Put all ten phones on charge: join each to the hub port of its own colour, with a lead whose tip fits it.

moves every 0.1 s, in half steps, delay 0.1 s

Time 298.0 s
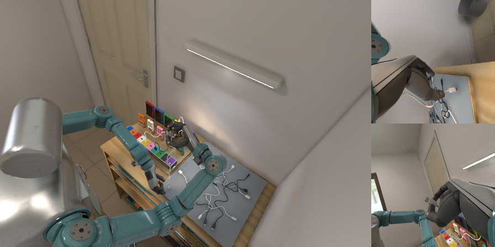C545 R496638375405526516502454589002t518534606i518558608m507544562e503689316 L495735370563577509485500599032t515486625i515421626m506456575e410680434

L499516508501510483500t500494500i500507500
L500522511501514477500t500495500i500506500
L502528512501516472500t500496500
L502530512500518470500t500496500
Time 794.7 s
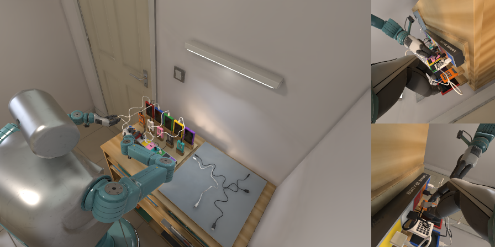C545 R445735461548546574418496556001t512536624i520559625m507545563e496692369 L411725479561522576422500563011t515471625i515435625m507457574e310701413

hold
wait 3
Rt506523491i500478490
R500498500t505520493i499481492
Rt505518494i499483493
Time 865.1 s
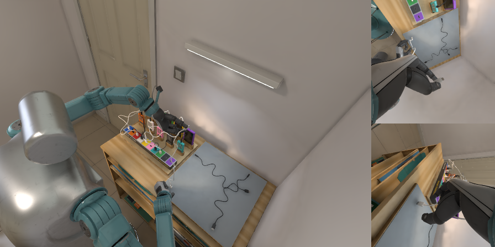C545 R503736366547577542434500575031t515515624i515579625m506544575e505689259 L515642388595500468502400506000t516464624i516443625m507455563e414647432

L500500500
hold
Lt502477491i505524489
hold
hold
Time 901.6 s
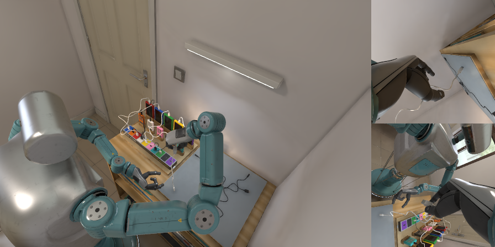C545 R506650369500596529400500499002t517535625i516559626m507545563e530650308 L491728375592524531469499595032t515486624i515421625m507457574e388700432

L517510497491508535500
R500500500 L517510497491508535500
L518510495491508535500
R500502500 L518510495492508533500
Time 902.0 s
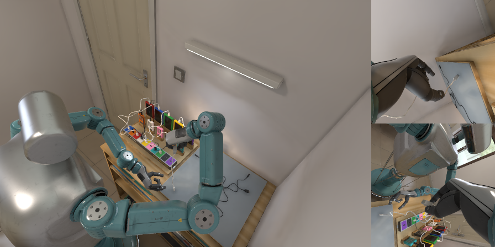C545 R506650370500596529400500499002t517535625i516559626m507545563e530650308 L495731374584550522476498597032t515486624i515421625m507457574e404678435

Rt502525490 L517510497492508533500
L517510497492508533500
L515508496493506529500
L514506497493504524500
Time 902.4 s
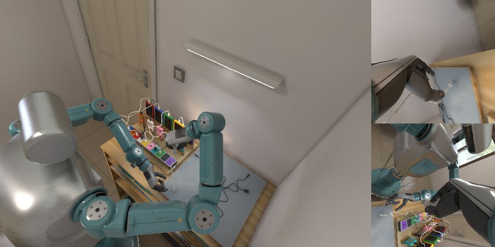C545 R506651370500596529400500499002t517535625i516559626m507545563e530650308 L498734373570570514482498598032t515486624i515421625m507457574e416660429

R500500500 L508504498495504518500
L506502499498502511500
L503502499499502504500
hold
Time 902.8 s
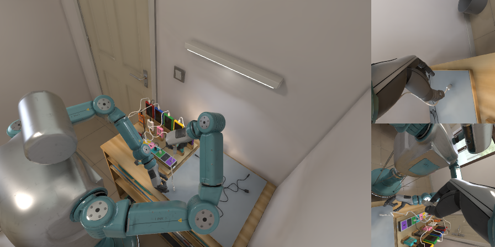C545 R506651369500596529400500499002t517535625i516559626m507545563e530650308 L499735372563577511484499599032t515486624i515421625m507457574e421653424

hold
hold
hold
R502500497
R507502490
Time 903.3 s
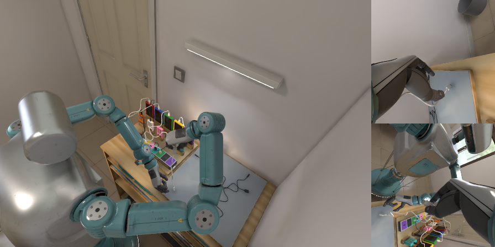C545 R506651369499596529400500499002t517535625i516559626m507545563e530650308 L499735372562577510484499599032t515486624i515421625m507457574e421653424

R511504481
R514504473
R518506466
R521506461
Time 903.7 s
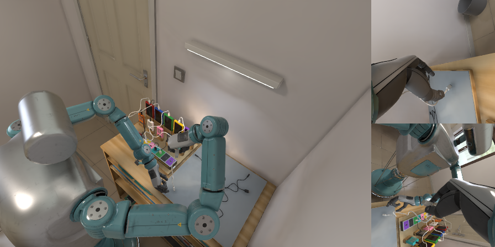C545 R509651365499596529400500499002t517535625i516559626m507545563e530651304 L499735372562577510485499599032t515486624i515421625m507457574e421653424

R524506458
R525506456
R525508456
R524506458
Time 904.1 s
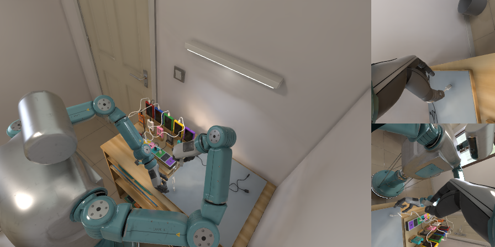C545 R514653356499596529400500499002t517535625i516559626m507545563e530652296 L499735372562577510485499599032t515486624i515421625m507457574e421653424

R520506463
R516506470
R512504479
R507502486
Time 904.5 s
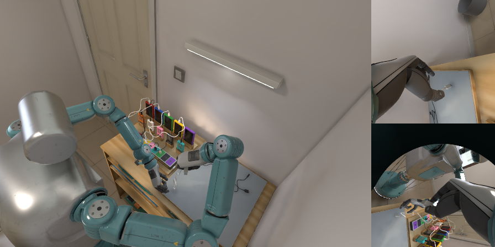C545 R518654348499596529400500499002t517535625i516559626m507545563e529653288 L499735372562577510485499599032t515486624i515421625m507457574e421653424

hold
hold
hold
Rt501525490
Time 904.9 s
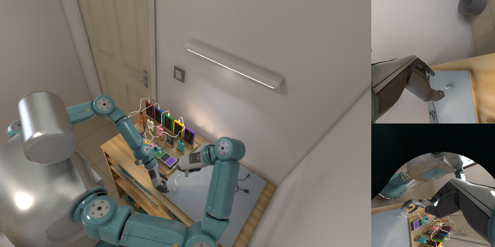C545 R519654347499596529400500499002t517535625i516559626m507545563e528653288 L499735372562577510484499599032t515486624i515421625m507457574e421653424

hold
hold
hold
L501504498499496497500t500498500i500501500
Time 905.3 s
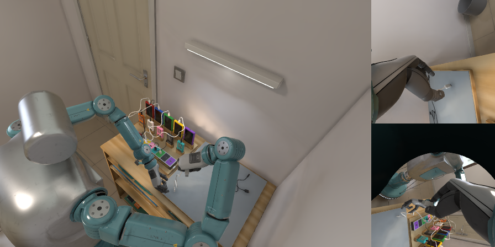C545 R519654347500596529400500499002t515535625i516559626m507545563e528653288 L499735372562577510485499599032t515486624i515421625m507457574e421653424

L504508498500494493500t500492500i500507500
L507514497500488486500i500508500e472578527
L511520495499484480500t501495500i501504500e456620528
Re499494497 L511528495500482476500t501500500i500502500e444646515
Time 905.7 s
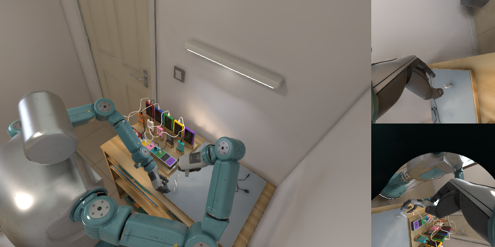C545 R519654347500596529400500499002t515535625i516559626m507545563e529654288 L501738371568571515477502597022t515479624i515428625m507457574e416668428

L514528497501480474500t500497500i500505500e441650491
L514528497499478473500e439642468
L514530497499476473500t500496500e442630451
L517528497501478474500t500499500i500502499
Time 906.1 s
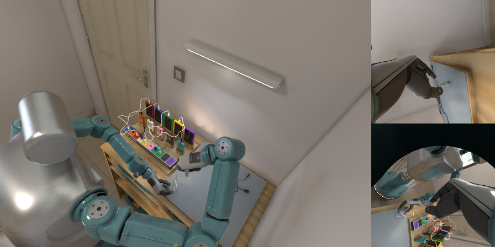C545 R519654347499596529400500499002t515535625i516559626m507545563e528653287 L504743371576560525465507593018t515477624i515432626m507457574e407691426

L518524498501482477500t501495499i501506498m500500499
L519518501500488483500t500501500i500501500m499500500
L519512503500494490500t500497500i500503500
L515506506t500495499i500505499m500500497
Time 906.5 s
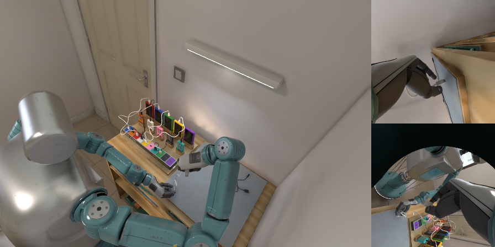C545 R519654347500596529400500499002t515535625i516559626m507545563e528653287 L508747372580549534455512589014t515474624i516435625m506457574e399709414

L509504504t501491498i501508498
Lt500502501i500496501m500500501
L503498499i499493502m500500502
Lm500500502
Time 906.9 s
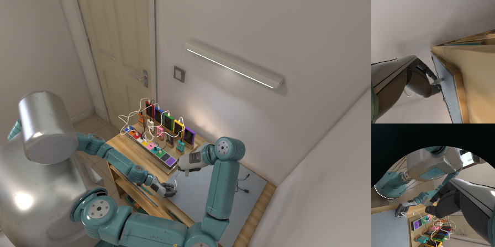C545 R519654347500596529400500499002t515535625i516559626m507545563e528653287 L510748373581548534455512588009t516471624i516437625m506457572e399710411

Lm500500501
hold
Lt500493500i500506500
hold
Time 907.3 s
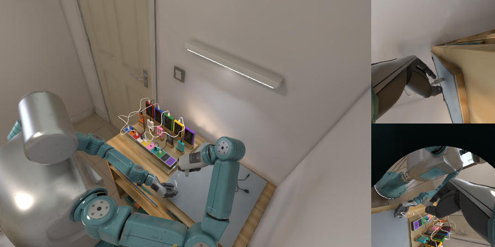C545 R519654347500596529400500499002t515535625i516559626m507545563e528653287 L510748373581548534455513588014t515474625i515433626m506457574e399710411

Li501506500
Lt500495500i501506500
Lt500495500i501506500
Lt499495500i500506500
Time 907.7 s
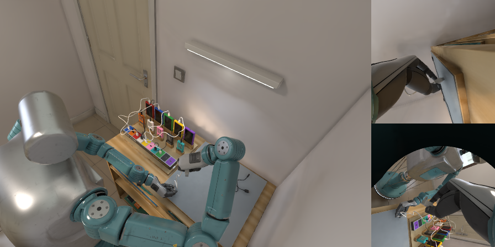C545 R519654347500596529400500499002t515535625i516559626m507545563e528653287 L510748373581548534455513588002t515466625i516441626m506457574e399710411

Lt500497499i500504499
Lt501493498i501508497m500500498
Lt501489496i502511495m500500497
Lm500500497
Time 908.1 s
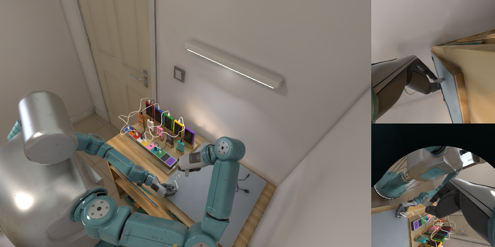C545 R519654347500596529400500499002t515535625i516559626m507545563e528653287 L510748373581548534455513588000t515465625i516443626m506457572e399710411

Rt503525490 Lm500500497
Lm500500497
Lm500500497
Lt501492497i501508497m500500497
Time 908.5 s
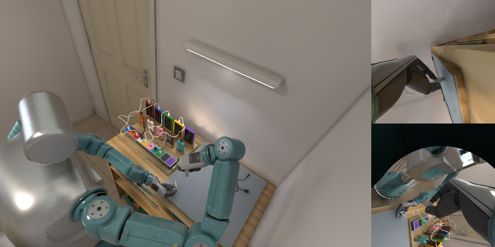C545 R519654347500596529400500499002t516535625i516559626m507545563e528653287 L510748373581548534455513588000t515465624i516443625m506457569e399710411

Lt500497499i500504499m500500497
Lt500499500i500501500m500500497
Lt500504502i499495502m500500503
Lt500499501i500499502m500500509
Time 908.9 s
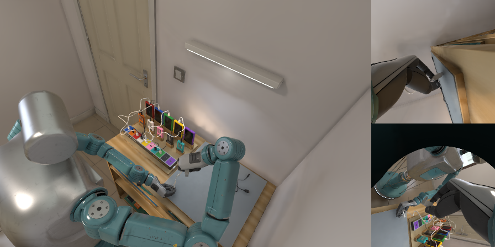C545 R519654347500596529400500499002t516535625i516559626m507545563e528653287 L510748373581548534455513588000t515461623i517448624m507456566e399710411

Lt500497501
Lt500507500i499492500
Lt500510500i499490499
hold
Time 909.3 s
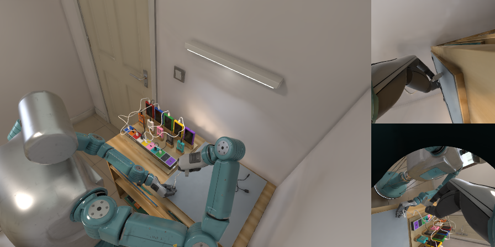C545 R519654347500596529400500499002t516535625i516559626m507545563e528653287 L510748373581548534455513588000t515464625i516442626m507457575e399710411

hold
hold
hold
L502496501
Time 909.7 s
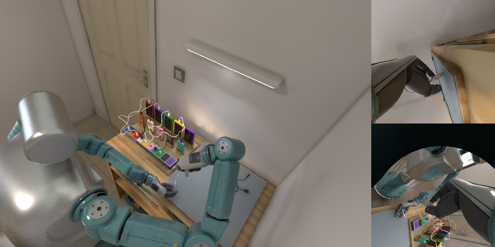C545 R519654347500596529400500499002t516535625i516559626m507545563e528653287 L510748373581548534455513588009t515470624i516436625m507456575e399710411

L503486502
L503484502
hold
L501498503
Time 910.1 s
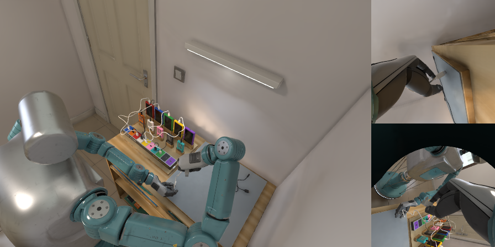C545 R519654347500596529400500499002t516535625i516559626m507545563e528653287 L510746373581548534455513588009t515470624i516436625m507456575e400709413

hold
hold
Lt500495500i500503501
hold
Lt500495500i500504500
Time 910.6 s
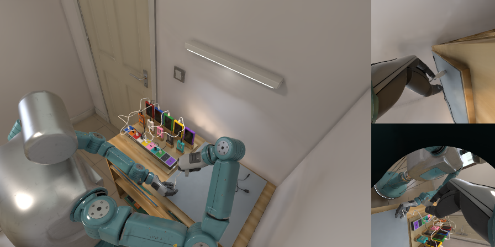C545 R519654347500596529400500499002t516535625i516559626m507545563e528653287 L510745373581548534455513588007t515468624i516437626m507456575e400708413

Lt500495500i501507500
Lt500496500
Lt500496500i501506500
Lt500496500i501507499
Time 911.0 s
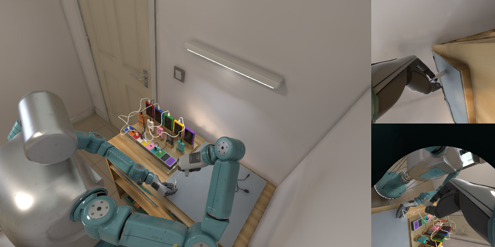C545 R519654347500596529400500499002t516535625i516559626m507545563e528653287 L510745373581548534455513588000t516463624i516443626m507456575e400708413

Lt499495500i500505499
Lt500499499i500502499
Lt500494498i501506498m500500498
Lt500496499i501505499m500500497
